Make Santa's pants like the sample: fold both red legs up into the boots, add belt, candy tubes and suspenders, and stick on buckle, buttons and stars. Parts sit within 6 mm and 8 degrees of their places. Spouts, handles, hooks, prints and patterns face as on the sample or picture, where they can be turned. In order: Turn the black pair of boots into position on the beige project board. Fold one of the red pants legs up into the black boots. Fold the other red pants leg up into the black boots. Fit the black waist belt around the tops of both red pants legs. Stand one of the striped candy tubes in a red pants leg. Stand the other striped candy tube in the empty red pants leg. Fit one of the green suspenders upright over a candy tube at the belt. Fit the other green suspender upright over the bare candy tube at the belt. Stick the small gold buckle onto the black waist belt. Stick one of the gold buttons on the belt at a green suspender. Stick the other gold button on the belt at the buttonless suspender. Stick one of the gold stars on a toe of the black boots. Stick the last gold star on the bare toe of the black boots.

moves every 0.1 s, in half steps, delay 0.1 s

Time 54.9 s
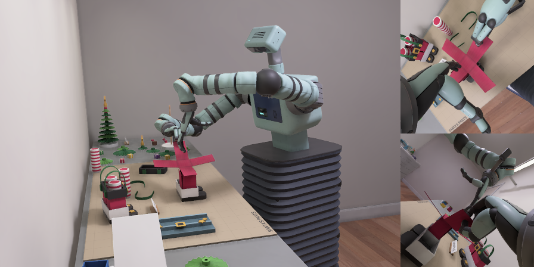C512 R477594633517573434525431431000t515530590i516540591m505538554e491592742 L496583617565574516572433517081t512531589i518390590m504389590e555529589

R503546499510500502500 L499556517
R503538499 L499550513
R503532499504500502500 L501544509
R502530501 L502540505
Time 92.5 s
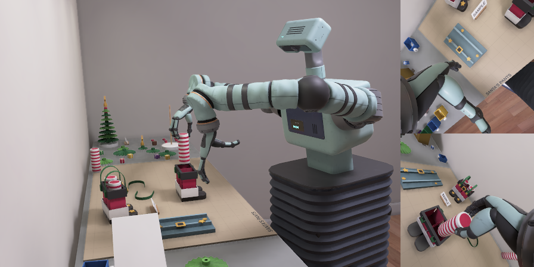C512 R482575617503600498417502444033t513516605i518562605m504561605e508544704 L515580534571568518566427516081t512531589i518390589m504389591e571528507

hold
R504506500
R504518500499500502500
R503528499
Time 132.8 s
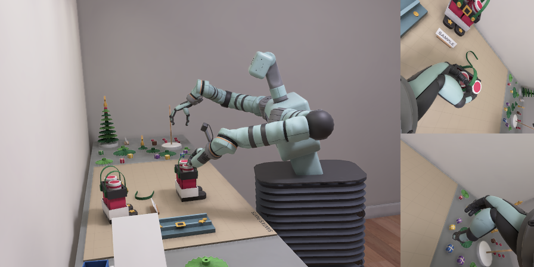C512 R473585737491600498401491508053t512507604i518572605m503573605e535565799 L490593604468510594559424528000t515468590i516458592m506462553e589557553

L506500502498500504500
L504498502499500502500
hold
hold
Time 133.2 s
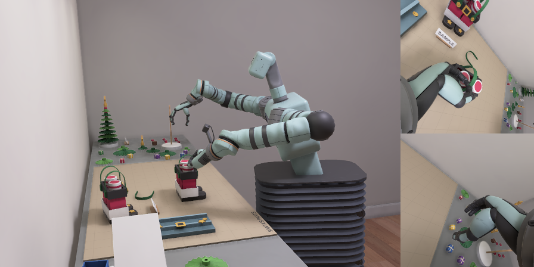C512 R473585737491600498401491508053t512507604i518572605m503573605e535565799 L490594604469510594561425528000t515468590i516458592m506462553e590558553

Lt501496498i501504498
Lt500499499i500501499
Lt500501500i500499500
Lt500502500
Lt500502500i500498500
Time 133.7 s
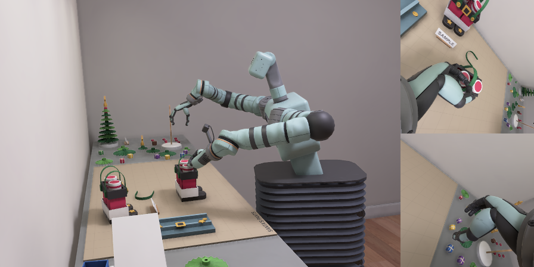C512 R473585737491600498401492508053t512507604i518572605m503573605e535565799 L490594604469510594560425528000t515469590i516457592m506462553e589558553

Lt500503500i499497500
Lt500504500i499496500
Lt500503500i499494500m500501503
Lt500500501m500500505
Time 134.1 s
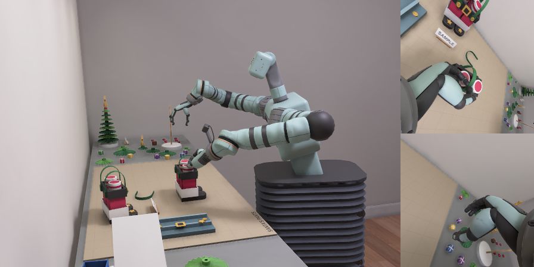C512 R473585737491600498401492508053t512507604i518572605m503573605e535565799 L490594604469510594560425528002t515472590i516454592m506462553e589558553

Lt500499500m500500505
L503496499m500500505
L504496495t500499500m500501505
L507496490
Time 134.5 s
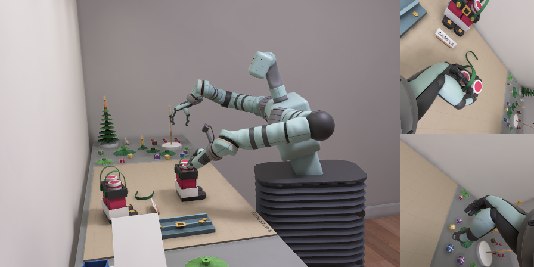C512 R473585737491600498401491508053t512507604i518572605m503573605e535565799 L490594604469510594560425528003t515472590i515450592m506463559e590558553

L510494482m500500502
L511492474
L516492459e521518502
L520492448
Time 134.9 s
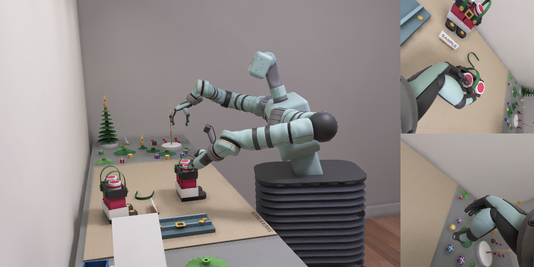C512 R473585737491600498401492508053t512507604i518572605m503573605e535565799 L492593597469510594560425528002t515472590i515450592m506464562e594560553

L516492463
hold
L502496501m500500501
hold
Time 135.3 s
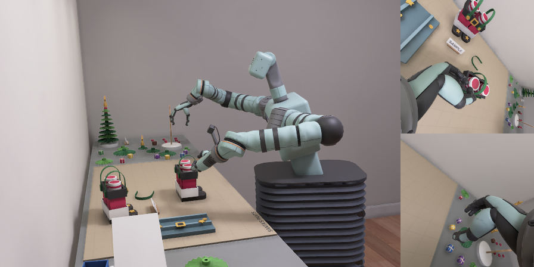C512 R473585737491600498401491508053t512507604i518572605m503573605e535565799 L494592592469510594561425528002t515472590i515450592m506464562e596562554

hold
hold
B501503504
B505511517
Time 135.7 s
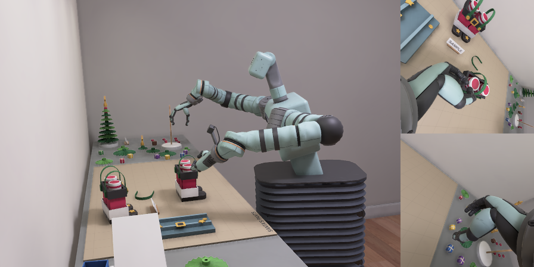C512 R473585736491600498401491507053t512507604i518572605m503573605e534565798 L494592592468510594560425528002t515472591i515450592m506464563e597562553

B510522535
L498504490 B514532550
B516538558
B517540561
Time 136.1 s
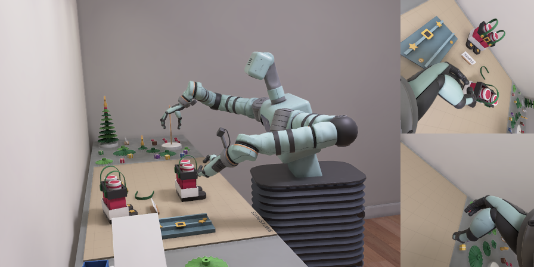C512 R460586704492600497401492494053t512507604i518572605m503573605e513565774 L501593564456510589556425536002t515472591i515450592m506464563e608562540

B516538558
B513531548
B508521533
B504509515
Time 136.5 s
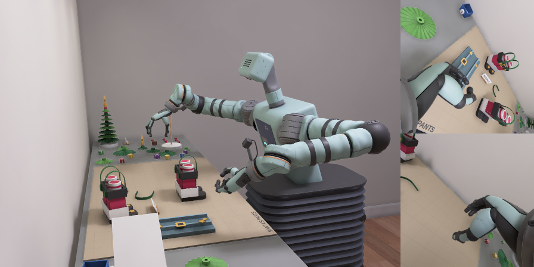C512 R452585666492600496403492479053t512507604i518572605m503573605e495565746 L514593534443509581550425544002t515472591i515450592m506464563e623562528

hold
hold
hold
hold
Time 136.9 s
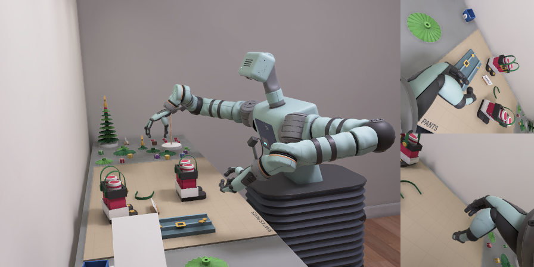C512 R452585668492600495403492479053t512507604i518572605m503573605e494565745 L514592536443510581550425544002t515472591i515450592m506464563e623562528

hold
hold
hold
hold
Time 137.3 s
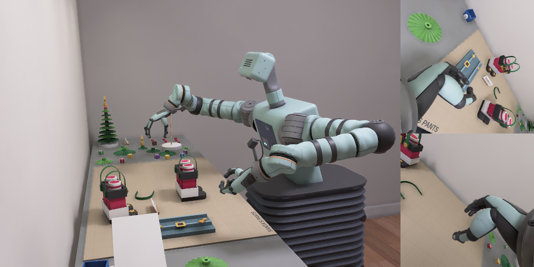C512 R452585668492600496403491479053t512507604i518572605m503573605e494565745 L514592535443510581550425544002t515472591i515450592m506464563e623562528

hold
hold
Rt500498500i499503500m500496499
Rt500493501i498508501m501485492
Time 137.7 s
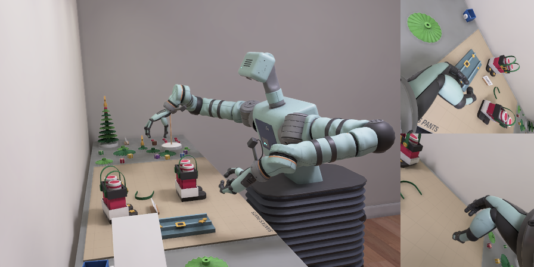C512 R452585668492600496403492479053t512506604i518572605m503572605e494565745 L514592535443510581550425544002t515472591i515450592m506464563e623562528

Rt500488500i496513500m501468475
Rt500486499i496513498m502469463
Rt501489498i497509498
Rm501494481
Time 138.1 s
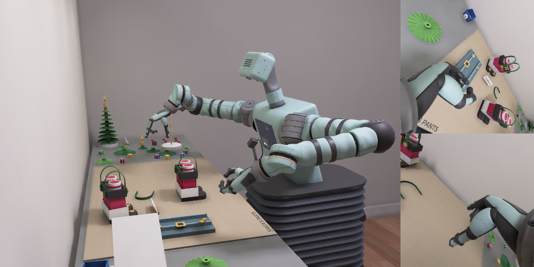C512 R452585668492600496403492479059t513491604i513587605m505537569e494565745 L514592535443510581550425544002t515472591i515450592m506464563e623562528

Rt500498499
Rm500500495
hold
hold
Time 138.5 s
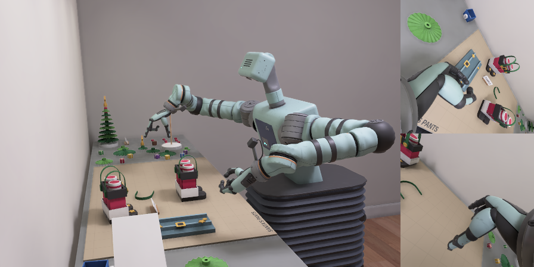C512 R452585668492600496403492479060t512490603i513589604m505537562e494565745 L514592535443510581550425544002t515472591i515450592m506464563e623562528

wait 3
R492522464501494498500t500507501i499492501
R480548426501488498500t500511498i499486494
R476558409503486497500t500515491i499484489
R476556409503486497500t500514487i500488487
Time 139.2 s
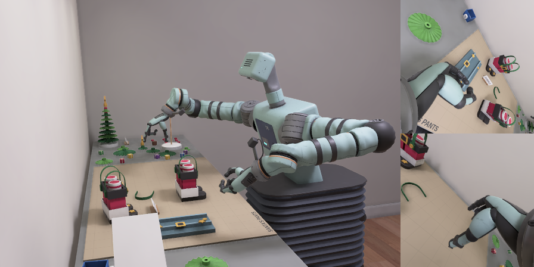C512 R449592657494600496404493473046t512498603i512577602m505537562e488571734 L514592535443510581550425544002t515472591i515450592m506464563e623562528

R478556410501486498500t500510489i501490492
R479556413500486500500t501511494i502490497
R477556412501486498500t501510497i501490499
R477556412501486498500t502510499i501494500
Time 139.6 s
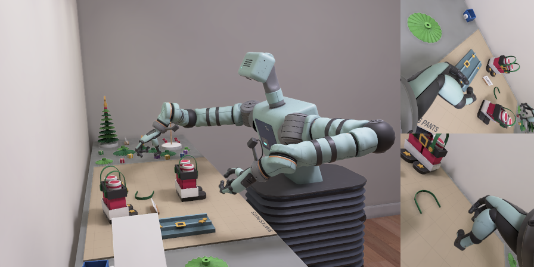C512 R443605638497600498407496464025t513513591i514564592m505537562e483580716 L514592535443510581550425544002t515472591i515450592m506464563e623562528

R478556410501486498500t501509500i500495500
R478556410501486498500t500504500i500498499
R477556412500486500500t500504498i502491496m500500498
R478552419500488500500t500497500i501497500m500499500
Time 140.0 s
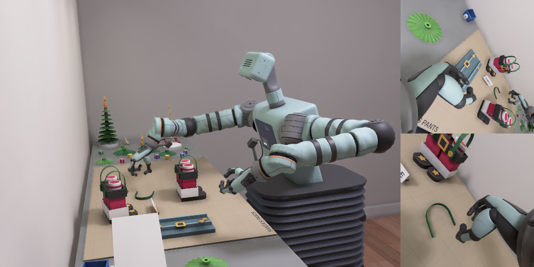C512 R438618618500600500411500454013t514522591i514558591m505537562e484586696 L514592535443510581550425544002t515472591i515450592m506464563e623562528

R487532449500492500500t500501500i500499501m500500501
Rt500503499i500498500m500500501
Rt501513495i502488494m500500498
Rt500501500i500499500m501500500
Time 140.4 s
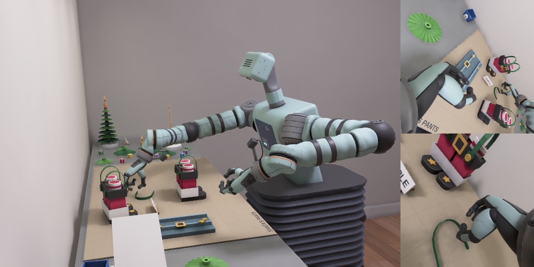C512 R435624608501600501413501450008t514524590i515553591m505537562e486587688 L514592535443510581550425544002t515472591i515450592m506464563e623562528

R501496503499500502500i499504502m500500501
hold
hold
hold
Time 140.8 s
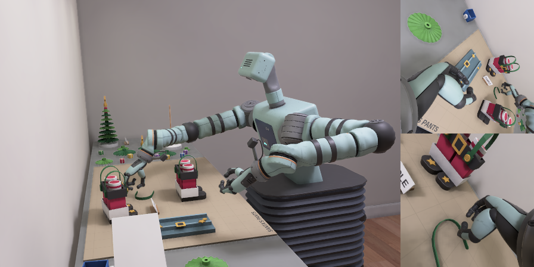C512 R435624608500600500413500450009t514524590i515555591m505537563e486587689 L514592535443510581550425544002t515472591i515450592m506464563e623562528

hold
hold
hold
R500498504
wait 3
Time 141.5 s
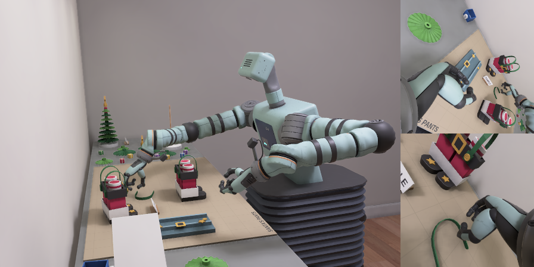C512 R435624609500600500413500450009t514524590i515555591m505537563e486587689 L514592535443510581550425544002t515472591i515450592m506464563e623562528

R504518502
R504538500
R502538501
R502526501
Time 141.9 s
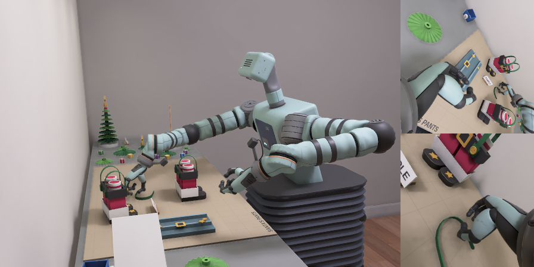C512 R435631609500600500413500450009t514524590i515555591m505537563e487590688 L514592535443510581550425544002t515472591i515450592m506464563e623562528

R504512502
hold
hold
R501496503
Rt500502500i500497500
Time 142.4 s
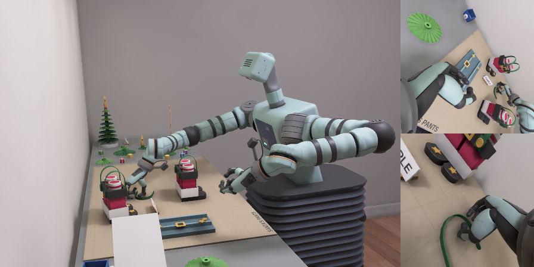C512 R435633608500600500413500450009t514524590i515555591m505537563e487591688 L514592535443510581550425544002t515472591i515450592m506464563e623562528

Rt501504500i501495500
hold
Rt500503500i500495500
Rt500502500i500495500
Ri500495500
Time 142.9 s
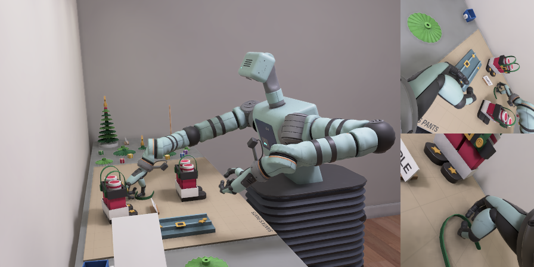C512 R435633608500600500413500450003t515528590i515550592m505537563e487591688 L514592535443510581550425544002t515472591i515450592m506464563e623562528

Rt500502500i501495500
Rt500503500i501495499
Rt500504500
Rt500504500i500498500
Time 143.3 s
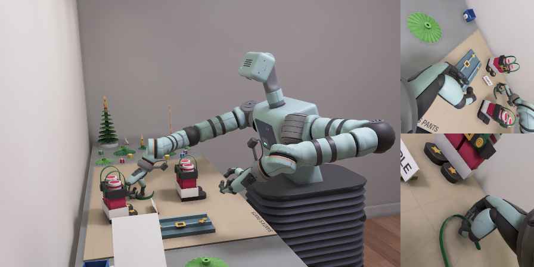C512 R435633608500600500413500450000t515531590i516543591m505536563e487591688 L514592535443510581550425544002t515472591i515450592m506464563e623562528

Rt500499500i499500500
Rt500501499i500498499m500500499
Rt501503497i501496497m500500497
R501488503t501506497i501494497
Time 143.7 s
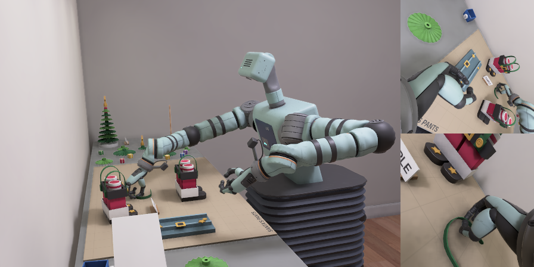C512 R435633608500600500413500450000t515531590i516543591m505536561e487591688 L514592535443510581550425544002t515472591i515450592m506464563e623562528

R501474503m500500497
R503448503m500500497
R504432502t501506498i501495497
R504452502m500500497
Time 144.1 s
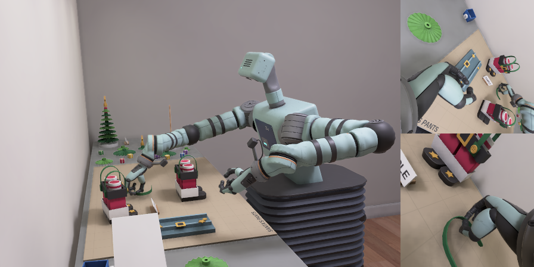C512 R435624608500600500413500450000t515532590i516542591m505537558e486587689 L514592535443510581550425544002t515472591i515450592m506464563e623562528

R501480503
hold
Rm500500498
hold
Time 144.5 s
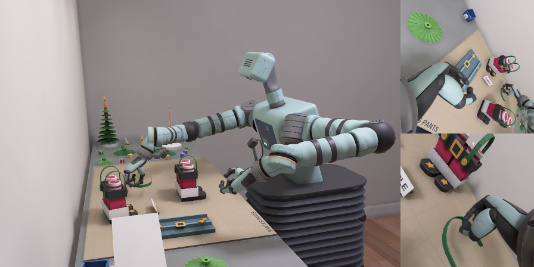C512 R435622608500600500413500450000t515532590i516542591m505537555e486586688 L514592535443510581550425544002t515472591i515450592m506464563e623562528

hold
Rm500501498e496482500
Re491454505
R502496501e490436502
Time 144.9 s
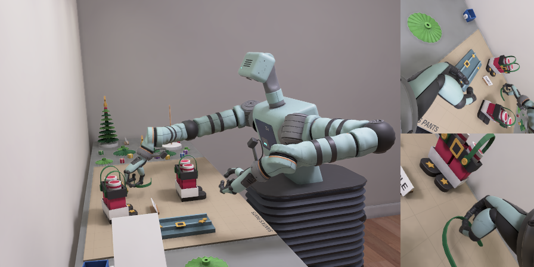C512 R435622608500600500413500450000t515532590i516542591m505537553e484581689 L514592535443510581550425544002t515472591i515450592m506464563e623562528

Re494432498
Re499434493
Re504434486
R503496503e508436482
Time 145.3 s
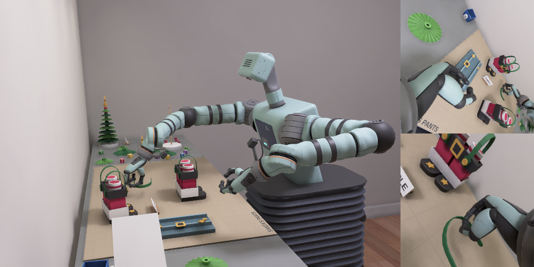C512 R435622608500600500413500450000t515532590i516542591m505538553e484566689 L514592535443510581550425544002t515472591i515450592m506464563e623562528

Re512440477
Re514446471
Re519450467
Re516466472
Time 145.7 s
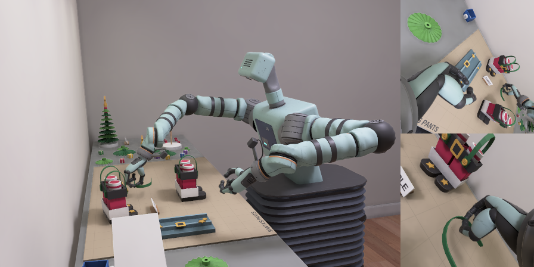C512 R435622608500600500413500450000t515532590i516542591m505538553e487553684 L514592535443510581550425544002t515472591i515450592m506464563e623562528

hold
hold
R500498504
hold
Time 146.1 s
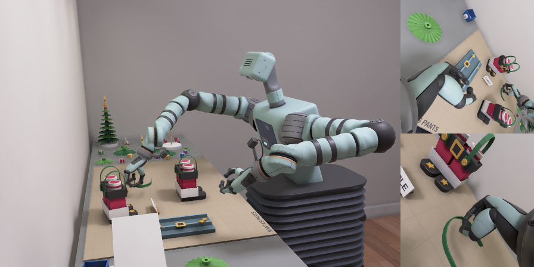C512 R435622608500600500413500450000t515532590i516542591m505538553e488551682 L514592535443510581550425544002t515472591i515450592m506464563e623562528

R503492503
R503456503496500498500
R503414503494500499500
R503392503494500499500e510454517
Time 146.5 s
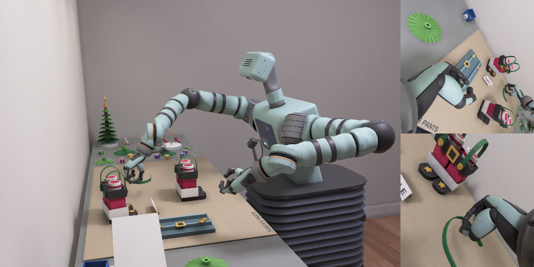C512 R435613608500600498413499450000t515532590i516542591m505538553e488546685 L514592535443510581550425544002t515472591i515450592m506464563e623562528

R503390503493500497500e511458516
R501392503493500497500e510466513
R501394503492500499500
R502398505490500498500
